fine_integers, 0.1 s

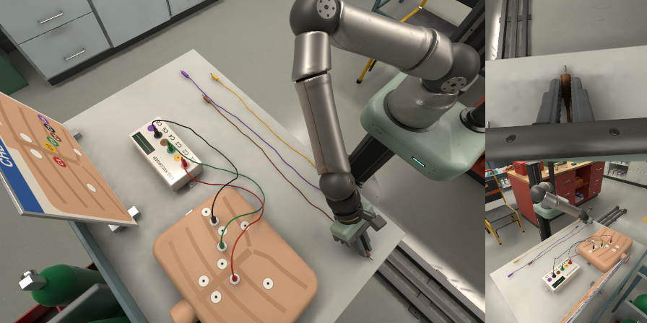R 440 163 17, 1 72 -70, 100 -2 0, 11. Camera 766 24 741, -32 -32 -89, -74 67 2
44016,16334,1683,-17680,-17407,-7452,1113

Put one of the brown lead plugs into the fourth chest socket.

44006,16329,2178,-17627,-17430,-7606,0
